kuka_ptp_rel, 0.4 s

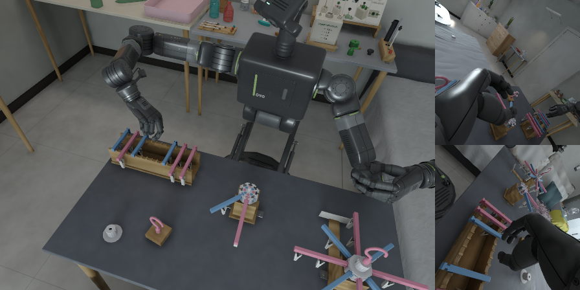R joints 124 79 -105 103 127 -73 -72, 448 -330 173, 19 0 -98, 1 100 1, 23, tips 15 28 124, 23 66 126, 7 66 126, -9 40 66, -21 39 59. L joints 47 36 27 102 100 -95 53, 465 303 331, -9 -98 -19, -100 10 -1, 23, tips 15 -28 124, 23 -66 125, 6 -66 125, -10 -40 66, -21 -39 59. Torso joints 169. Base. Camera 1001 114 861, -64 -23 -73, -39 92 6

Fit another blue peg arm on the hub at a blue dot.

R: PTP_REL {A1 -5.09, A2 3.33, A3 0.10, A4 -5.67, A5 1.39, A6 -4.74, A7 -13.89}
R: GRIP(23.7)
L: PTP_REL {A1 0.06, A2 0.00, A3 -0.06, A4 -0.09, A5 -0.03, A6 0.00, A7 -0.04}
L: GRIP(23.2)
